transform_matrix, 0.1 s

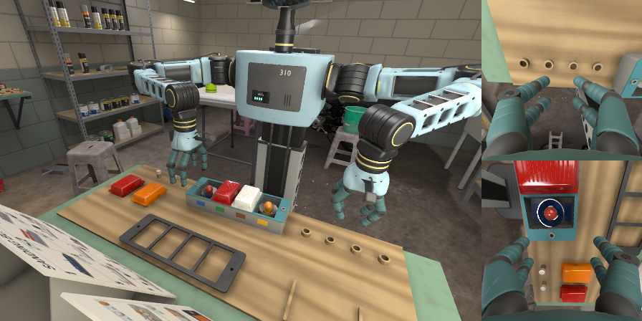R 412 -143 114, 1 3 -100, 100 5 1, 93, tips 19 -55 131, 19 55 132, -19 55 131, -19 -55 132. L 382 307 119, -12 0 -99, 5 -100 0, 33, tips 19 25 131, 19 -25 131, -19 -25 131, -19 25 131. Base. Camera 878 236 464, -81 -37 -47, -43 90 4
right matrix: -0.052 0.999 0.009 0.412 0.998 0.052 0.026 -0.143 0.025 0.010 -1.000 0.114; gripper: 0.093; thumb: 0.019 -0.055 0.131; index: 0.019 0.055 0.132; middle: -0.019 0.055 0.131; ring: -0.019 -0.055 0.132
left matrix: 0.992 0.050 -0.119 0.382 0.050 -0.999 -0.004 0.307 -0.119 -0.002 -0.993 0.119; gripper: 0.033; thumb: 0.019 0.025 0.131; index: 0.019 -0.025 0.131; middle: -0.019 -0.025 0.131; ring: -0.019 0.025 0.131
base: 0.000 0.000 0.000

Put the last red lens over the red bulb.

right matrix: -0.038 0.999 0.003 0.428 0.999 0.038 0.008 -0.211 0.007 0.003 -1.000 0.112; ring: -0.019 -0.054 0.131
left matrix: 0.992 0.050 -0.119 0.382 0.050 -0.999 -0.003 0.308 -0.119 -0.003 -0.993 0.119; gripper: 0.034
